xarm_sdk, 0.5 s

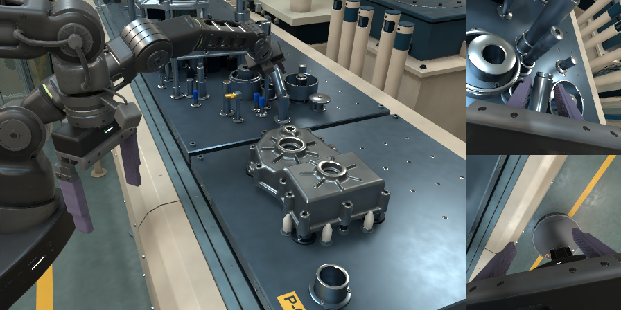R 384 80 204, 0 0 -100, 0 -100 0, 110. L 363 930 88, 3 74 -67, 84 34 42, 45. Camera 764 -300 617, -34 76 -55, 91 41 0
right.set_servo_cartesian([384.3, 79.5, 203.7, 179.9, 0.0, 0.0])
right.set_gripper_position(850)
left.set_servo_cartesian([362.5, 929.6, 87.7, 147.6, -37.9, 133.4])
left.set_gripper_position(349)

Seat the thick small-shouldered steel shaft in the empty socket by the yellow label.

right.set_servo_cartesian([384.0, 79.0, 203.8, 180.0, 0.0, 0.0])
left.set_servo_cartesian([364.0, 949.2, 71.0, 147.3, -37.9, 133.4])
